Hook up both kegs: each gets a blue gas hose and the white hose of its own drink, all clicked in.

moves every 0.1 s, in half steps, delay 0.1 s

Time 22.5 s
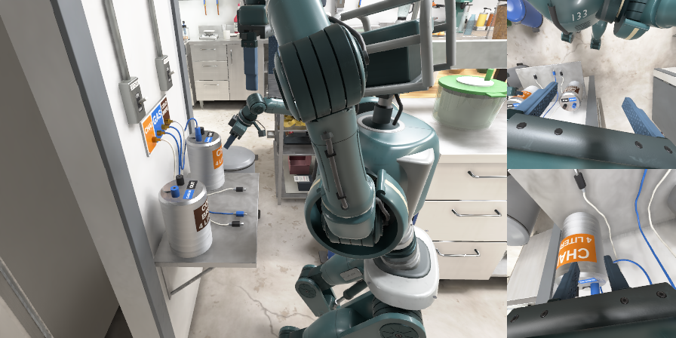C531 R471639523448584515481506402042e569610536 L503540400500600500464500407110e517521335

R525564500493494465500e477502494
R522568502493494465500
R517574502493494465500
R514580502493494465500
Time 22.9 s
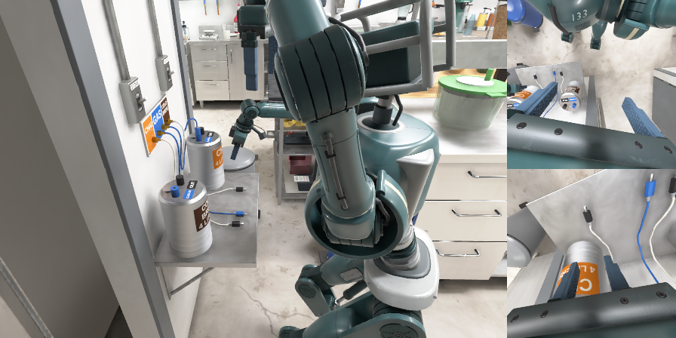C531 R476652523471595509488505401042e565611535 L503540400500600500464500407110e517521335

R511588503492494463500
R509590504493494465500
R505588502494494467500
R504580503494494471500
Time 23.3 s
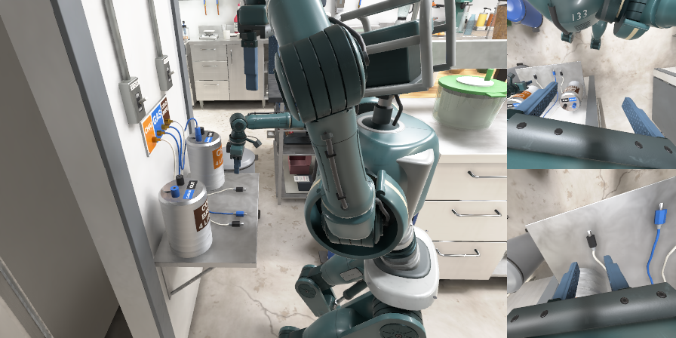C531 R479670523497600502493502400042e555616530 L503540400500600500464500407110e517521335

R503560501496496479500
R503538501499498489500
R500516500500498496500
hold
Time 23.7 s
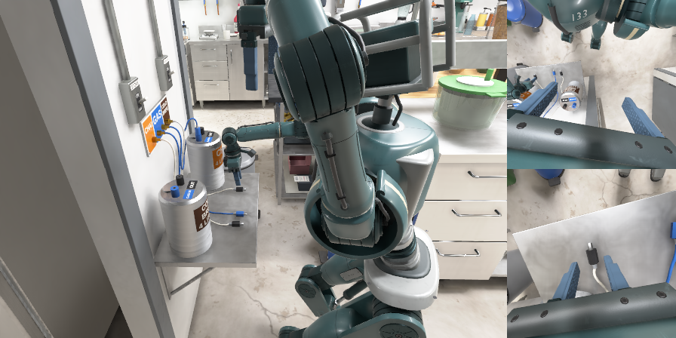C531 R479684524513599499497500400042e547620524 L503540400500600500464500407110e517521335

hold
hold
R498508501501502502500
R497518499
R499532498500502500500
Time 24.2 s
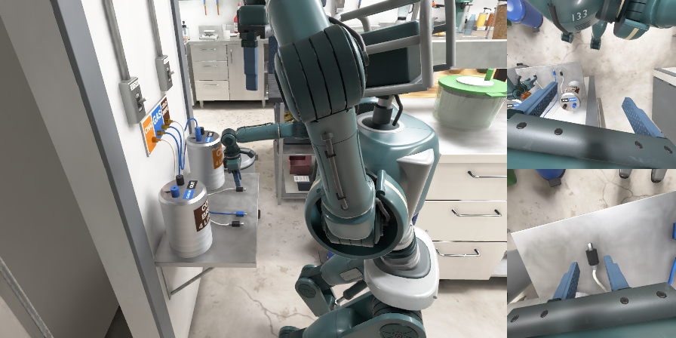C531 R479685524514599500497500400042e546620523 L503540400500600500464500407110e517521335

R501540497
R499540498
R500532500
R500520500
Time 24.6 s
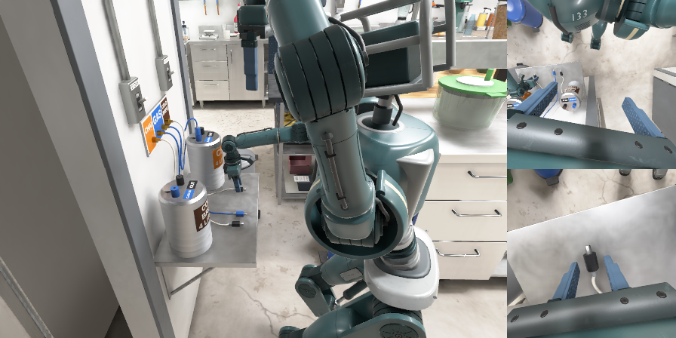C531 R479693523514599499496500400042e545623521 L503540400500600500464500407110e517521335

R500510500
R500504500
R500502500
hold
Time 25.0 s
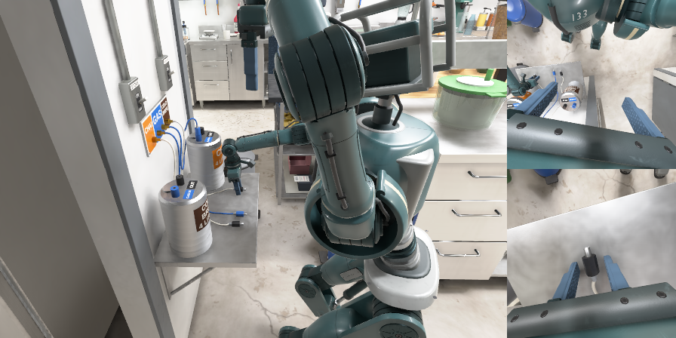C531 R479696523514599499496500400042e545625520 L503540400500600500464500407110e517521335

hold
R500500500500502500460
R500500500500502500460
R500500500500500500460
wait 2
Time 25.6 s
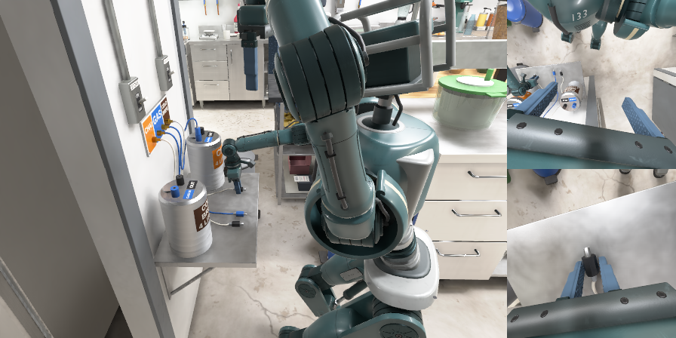C531 R479696523514599499495500400022e545625520 L503540400500600500464500407110e517521335

hold
R500494500
R500480500e502486508
R499456494499500507500
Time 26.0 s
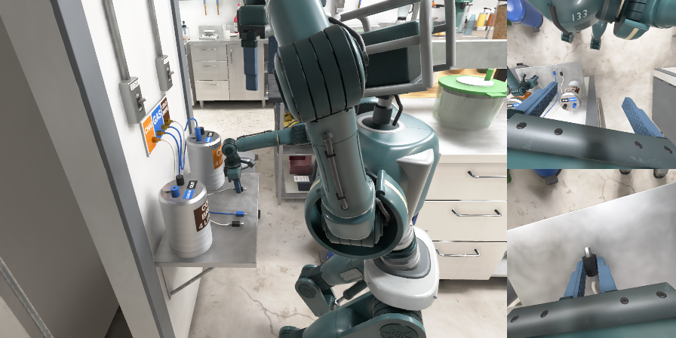C531 R479695523514599499496500400020e545625520 L503540400500600500464500407110e517521335

R497430486500498518500
R498412474500498525500
R498404461497498529500
R496404448498498530500
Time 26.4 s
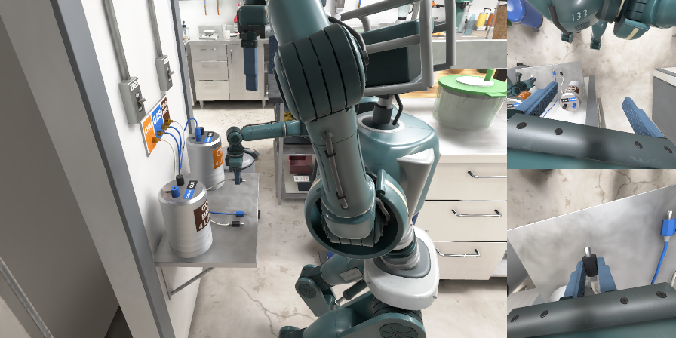C531 R479679519499600500497500400020e552620527 L503540400500600500464500407110e517521335

R492406441498498530500
R491408435498496530500e520478517
R488412430498496530500e511478512
R485416424498498530500
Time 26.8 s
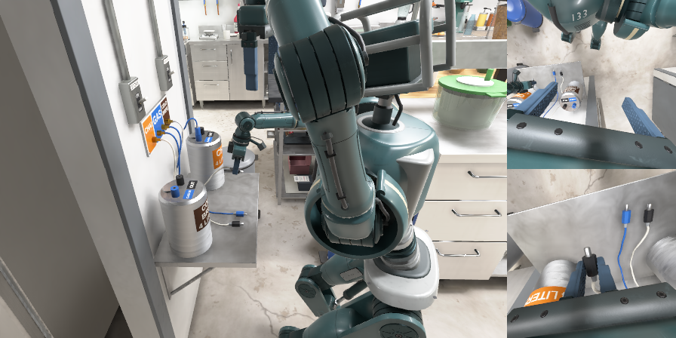C531 R477658506476597498499498400020e560615532 L503541400500600500464500407110e517521335

R482418422498498530500
R478422419499496532500
R475426416499496532500
R467428416498498535500
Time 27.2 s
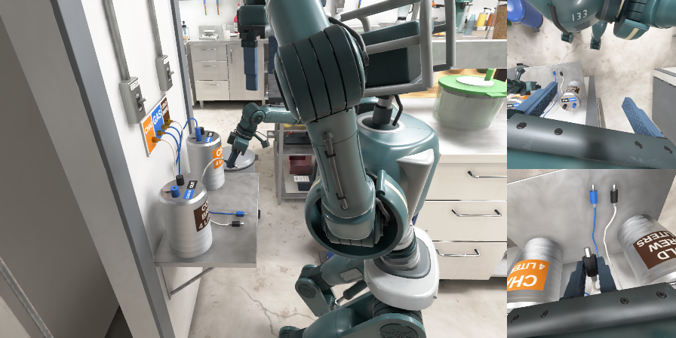C531 R473641489454589497502497400020e558613532 L503540400500600500464500407110e517521335

R464432417499498537500
R458440420500496538500
R454448425498496539500
R450458434498496539500
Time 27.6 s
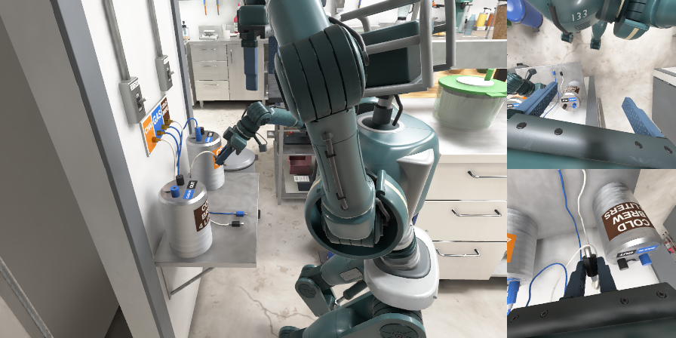C531 R465627471432573495504497400020e549614528 L503540400500600500464500407110e517521335

R447466442498496539500
R444474453500498538500e475520473
R441482461500498538500
R440488471498496539500
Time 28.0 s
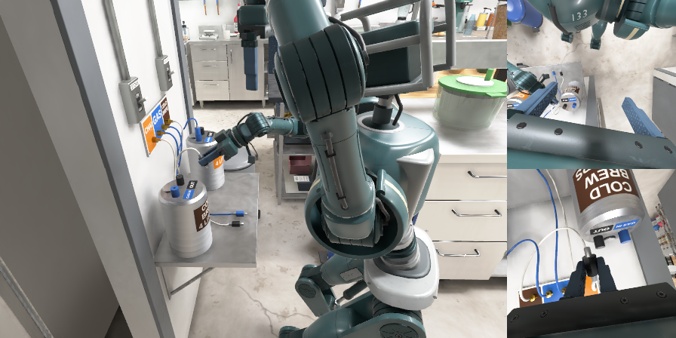C531 R453620459414551493507498400020e541618521 L503540400500600500464500407110e517521335

R439496478498496539500
R443500485499498537500
R447504489500498534500
R459504494500498530500
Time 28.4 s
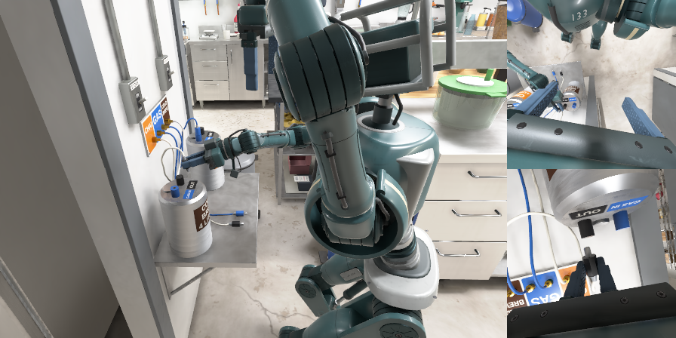C531 R440619454404525490510499401020e540626515 L503540400500600500464500407110e517521335

R474504498499498521500
R487502500
R496502500500500504500
R500500500501500502500
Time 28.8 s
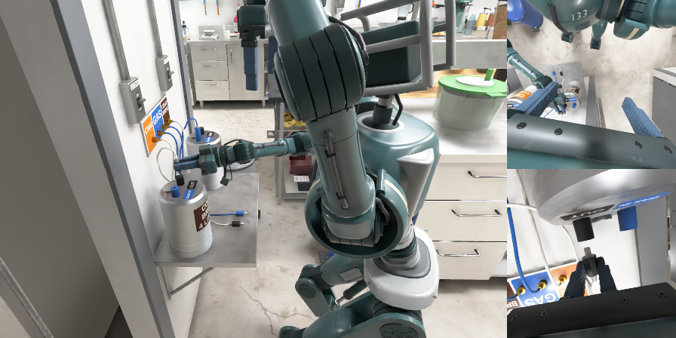C531 R435620453401513489511500401020e540632511 L503540400500600500464500407110e517521335

hold
hold
R499504498
R498508496501500497500
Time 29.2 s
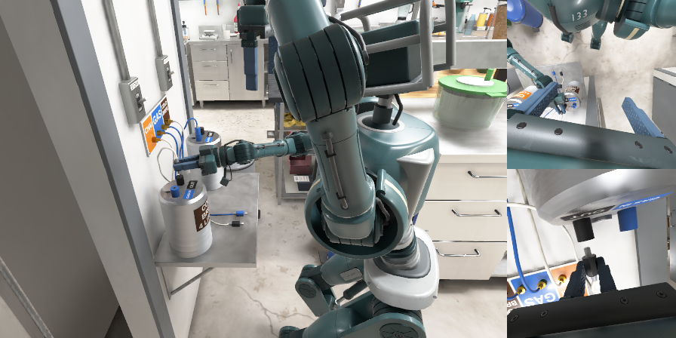C531 R435620453401512489511500401020e540632511 L503540400500600500464500407110e517521335

R500510496
R499508498
R500510500
R500510500
